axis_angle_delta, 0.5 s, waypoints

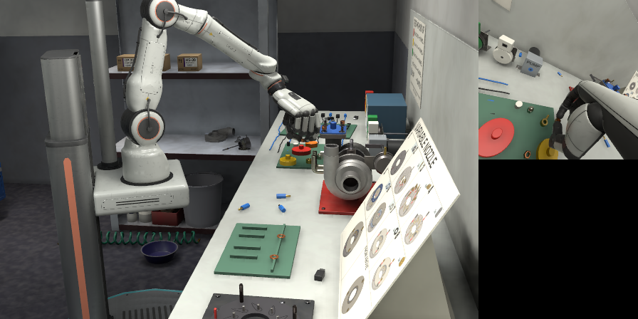R 597 23 901, 3 -4 -100, 68 -73 5, 1, tips 24 50 154, 26 81 156, 9 63 92, -14 59 82, -31 59 74. Base. Camera 28 -1835 1450, 17 94 -30, 98 -19 -3

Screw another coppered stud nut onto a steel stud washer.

position: 0.8 -7.0 6.6; rotation: 0.00 -0.01 1.00 35.2; gripper: 0.0; thumb: 0.1 0.2 -0.1; index: 0.0 -0.2 -0.1; middle: 0.0 0.0 0.0; ring: 0.0 0.0 0.0; little: 0.1 0.0 0.0
base: 0.0 0.0 0.0
